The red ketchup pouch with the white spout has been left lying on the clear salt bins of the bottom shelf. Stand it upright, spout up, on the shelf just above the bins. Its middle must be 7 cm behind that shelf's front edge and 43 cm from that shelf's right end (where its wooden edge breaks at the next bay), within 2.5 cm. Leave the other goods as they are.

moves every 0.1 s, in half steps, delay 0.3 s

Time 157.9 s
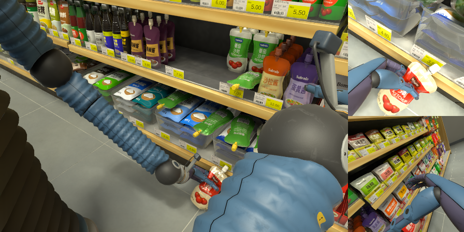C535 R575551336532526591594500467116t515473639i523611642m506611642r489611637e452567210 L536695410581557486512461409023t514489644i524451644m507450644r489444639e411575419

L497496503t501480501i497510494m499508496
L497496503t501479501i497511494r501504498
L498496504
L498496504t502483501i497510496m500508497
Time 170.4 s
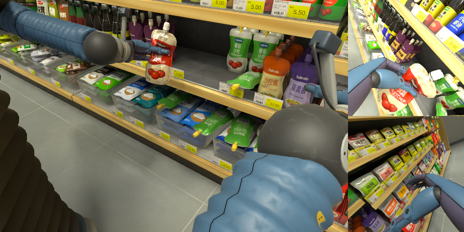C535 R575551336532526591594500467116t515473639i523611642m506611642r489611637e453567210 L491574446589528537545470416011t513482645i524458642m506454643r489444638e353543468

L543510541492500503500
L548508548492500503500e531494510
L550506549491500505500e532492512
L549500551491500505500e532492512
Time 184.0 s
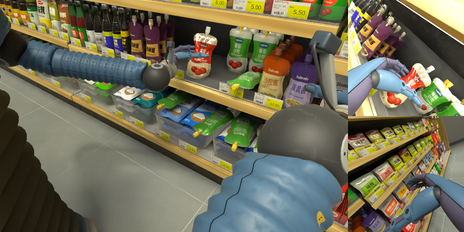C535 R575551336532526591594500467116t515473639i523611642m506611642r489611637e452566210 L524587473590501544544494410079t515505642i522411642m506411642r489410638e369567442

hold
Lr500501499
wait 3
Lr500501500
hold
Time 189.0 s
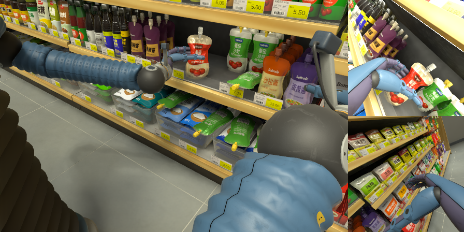C535 R575551336532526591594500467116t515473639i523611642m506611642r489611637e452566210 L519587469590501544544494410079t515505642i522411642m506411642r489411637e365567441

L498494499r500500499
hold
hold
hold
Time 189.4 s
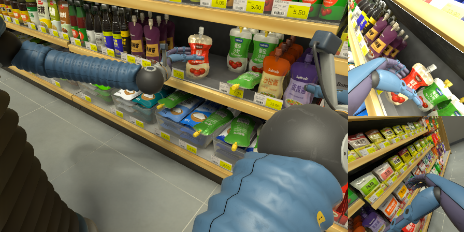C535 R575551336532526591594500467116t515473639i523611642m506611642r489611637e452566210 L519587469590501544544494410079t515505642i522411642m506411642r489410638e364567441

hold
hold
hold
hold
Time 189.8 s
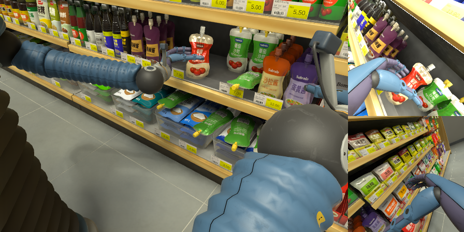C535 R575551336532526591594500467116t515473639i523611642m506611642r489611637e452566210 L519587469590501544544494410079t515505642i522411642m506411642r489410637e364567441

hold
hold
hold
hold
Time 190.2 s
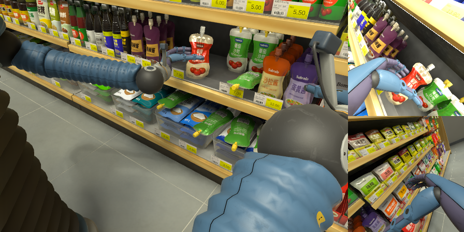C535 R575551336532526591594500467116t515473639i523611642m506611642r489611637e452566210 L519587469590501544544494410079t515505642i522411642m506411642r489410637e364567441

hold
hold
hold
hold
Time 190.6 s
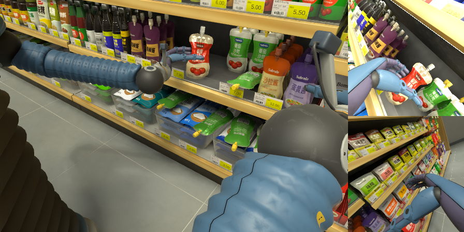C535 R575551336532526591594500467116t515473639i523611642m506611642r489611637e452566210 L519587469590501544544494410079t515505642i522411642m506411642r489410637e364567441

hold
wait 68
L497494512t500502500m500499501
L497492525t500505500i501496500m500496500r500496500
L505488533t500507502i501493500m500492500r500493500
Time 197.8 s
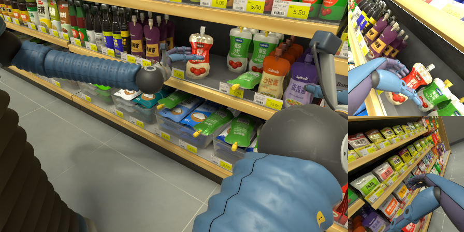C535 R575551336532526591594500467116t515473639i523611642m506611642r489611637e452566210 L519587469590501544544494410079t515505642i522411642m506411642r489410637e364567441

L513486534t500510500i500490500m500490500r500490500
L527488528t500512498i500490499m500489500r500489500
L540488518t500512497i500490500m500490500r500489500e541502506
L548490506i500493500e549506498
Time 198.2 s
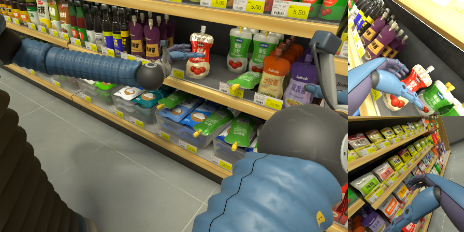C535 R575551336532526591594500467116t515473639i523611642m506611642r489611637e452566210 L520585475590501544544494410094t515512643i523403643m506403642r489403637e365565444

L547492497e550510492
L540494490e543510487
L529494489
L517494492
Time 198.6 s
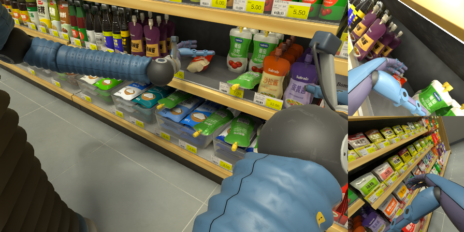C535 R575551336532526591594500467116t515473639i523611642m506611642r489611637e452567210 L529584478590501544544494410115t515523640i523393642m506394642r489392637e374566444

hold
hold
hold
hold
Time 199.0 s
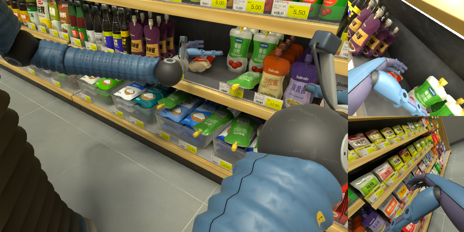C535 R575551336532526591594500467116t515473639i523611642m506611642r489611637e452567210 L533584477590501544544494410116t515524640i523393642m506393642r489392637e378567442

hold
hold
hold
hold
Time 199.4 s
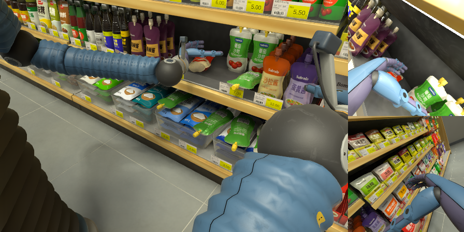C535 R575551336532526591594500467116t515473639i523611642m506611642r489611637e452567210 L533584476590501544544494410116t515524640i523393642m506393642r489392637e378567442

hold
Lt501496501i500506500m500508500r499492498
Lt501498500i502509501
Lt500498501i502509501m500508500r499492498
Lt500498501i501509501m500508500r499493498
Lt500498501i499508500m500508499
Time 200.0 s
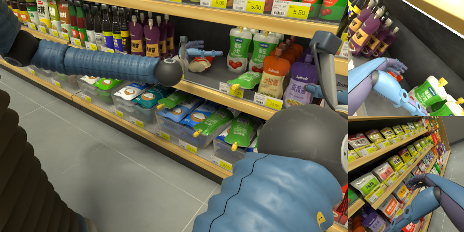C535 R575551336532526591594500467116t515473639i523611642m506611642r489611637e452567210 L533584477590501544544494410109t515521641i523397642m506398642r489388636e378567442

Lt500498501i499508501m500508500r499496499
Lt500498501i499508500m500507500r500497500
Li499508500m500506501
Lt500498500m500506500r500498500
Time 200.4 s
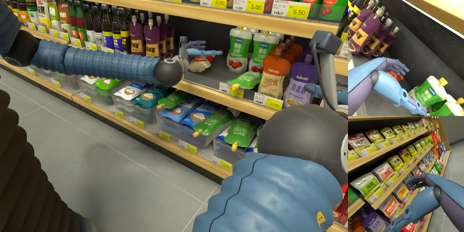C535 R575551336532526591594500467116t515473639i523611642m506611642r489611637e452567210 L533584477590501544544494410096t515519642i524408643m506408642r488379634e378567442

Lt500498500i500504499m500506500r500498500
Lt500498501m500506500r500497500
Li500502499m500506500
Lt500498501m500506500r500497500
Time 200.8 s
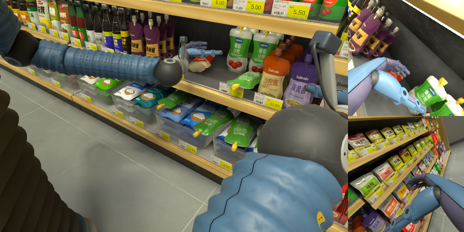C535 R575551336532526591594500467116t515473639i523611642m506611642r489611637e452567210 L533584477590501544544494410085t516517642i523417644m506417642r488376634e378567442

L499496506m500505500r500497499
L501498516501498503500t501498501r500497499
L506502536498498508500r500497499
L509506557497500512500t500498501
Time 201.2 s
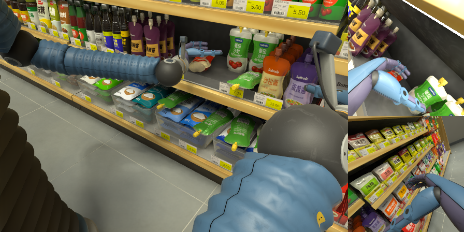C535 R575551336532526591594500467116t515473639i523611642m506611642r489611637e452567210 L533584477590501544544494410078t516515643i523420642m506424642r488372634e378567443

L512506574498500514500t500498501r500498500e517478534
L515510582498498514500e523476537
L515508584495498515500t500498500e525478531
L512510580494496517500t500498500e526480525
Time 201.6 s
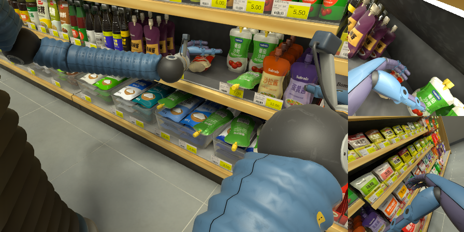C535 R575551336532526591594500467116t515473639i523611642m506611642r489611637e452567210 L535586486589507544545495411075t516513644i523420642m506426642r487369633e380565447

L512506576493492519500t500498501e533484519
L510510570491486520500t500498501e539490511
L507506561489482519500
L503504547489480519500t500498500
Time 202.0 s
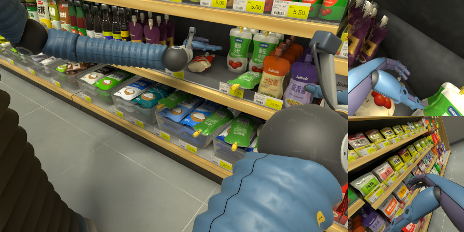C535 R575551336532526591594500467116t515473639i523611642m506611642r489611637e452566210 L538590504587518546547498412072t517510644i523420642m506426642r487368633e385560453

L499502535488478517500t501498500
L500502524489476515500t501498500
L500502515489476515500t500498501
L497500512489476515500t500498501
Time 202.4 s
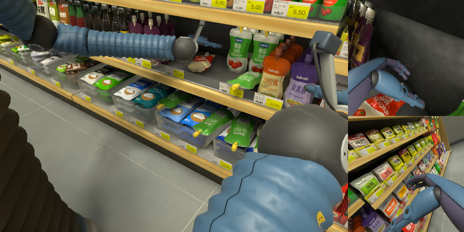C535 R575551336532526591594500467116t515473639i523611642m506611642r489611637e452567210 L539593517577534554558499419069t517507645i523420642m506426642r487368633e394560453

L497498512490476513500t500498501
L498500510490476513500t500498500e558512460
L498500510490476513500t500498500e560514455
L497500507490478513500t500498500e561510458
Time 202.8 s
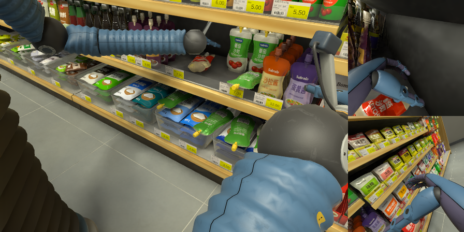C535 R575551336532526591594500467116t515473639i523611642m506611642r489611637e452567210 L538595521562546563572499430067t517505646i523420642m506426642r487368633e404561449

L497498507493480510500t500498500e554506463
L500496504495486506500t500498500e545504468
L499498502496492505500t500498499
Lt501498499
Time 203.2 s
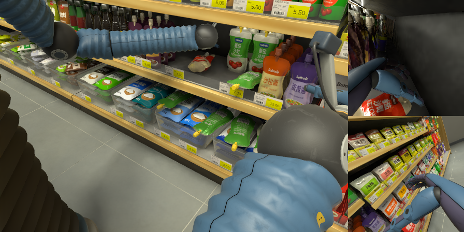C535 R575551336532526591594500467116t515473639i523611642m506611642r489611637e452567210 L536597524545557569583501444064t517502646i523420642m506426642r487368633e415563440

L497496501t501496499
Lt501494500
Lt501493500
Lt501493500
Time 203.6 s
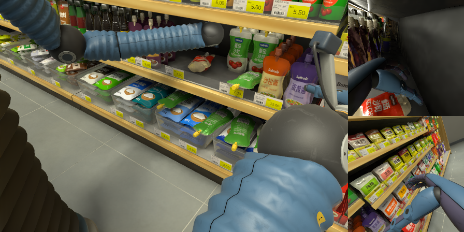C535 R575551336532526591594500467116t515473639i523611642m506611642r489611637e452567210 L536597524542559569585502447062t518500645i523420642m506426642r487368633e418563438

Lt500496500
Lt500499499
hold
hold
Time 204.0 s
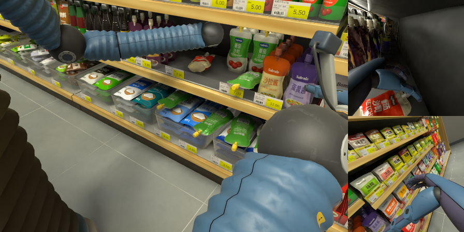C535 R575551336532526591594500467116t515473639i523611642m506611642r489611637e452567210 L536597524542559569585502447054t519492645i523420642m506426642r487368633e418563438

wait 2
L497494501
hold
Lt496495500m500504500r498492496
hold
Lr498492495
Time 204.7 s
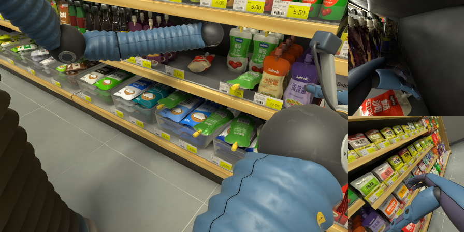C535 R575551336532526591594500467116t515473639i523611642m506611642r489611637e452567210 L536597524542559569585502447053t519491644i523420642m506426642r487368633e418563438

Lr499495497
hold
Lr500498499
Lr500498499
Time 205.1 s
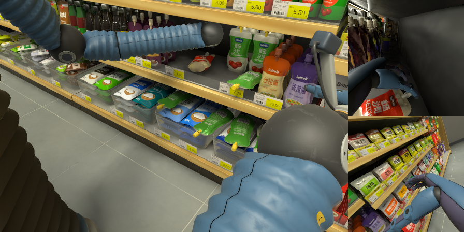C535 R575551336532526591594500467116t515473639i523611642m506611642r489611637e452567210 L536597524542559569585502447046t515486644i523420642m506430642r485359628e418563438

Lr500498499
Lr500498499
Lr500498499
Lr500498499
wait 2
L500500500499502502500
L500508500496504505500
L502514501492504507500e514502489
L503518503489506510500e516504483
